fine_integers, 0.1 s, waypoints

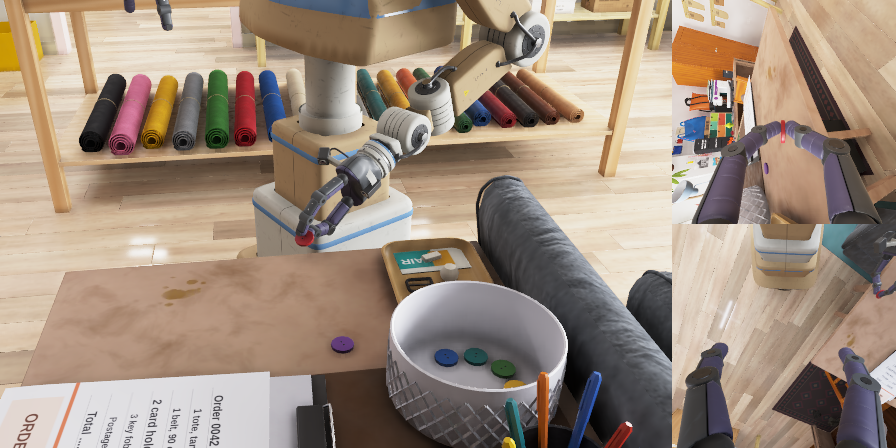R 347 2 318, 0 0 -100, 0 100 0, 126, tips 0 -74 146, 0 74 147. L 264 305 42, 90 12 -42, -38 -29 -88, 1, tips 0 8 146, 0 -10 147. Camera 727 1023 538, -51 -70 -49, -81 59 0
34674,178,31802,11,-31397,38,12610,0,-7437,14613,0,7361,14675,26444,30511,4152,-17949,12286,-10266,130,0,829,14590,0,-961,14699

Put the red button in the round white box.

34673,186,33802,2,-31407,30,12610,0,-7436,14613,0,7361,14675,26436,30517,6152,-18055,12182,-10330,0,0,431,14448,0,-306,14455
